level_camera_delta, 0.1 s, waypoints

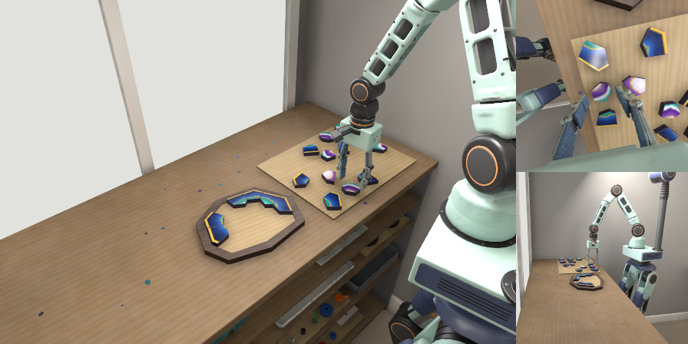R 266 694 880, 0 100 -1, -70 1 71, 62. Base. Camera 754, -1 61 80, 100 1 0

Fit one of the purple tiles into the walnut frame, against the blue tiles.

R500502501500500499500 B500500500
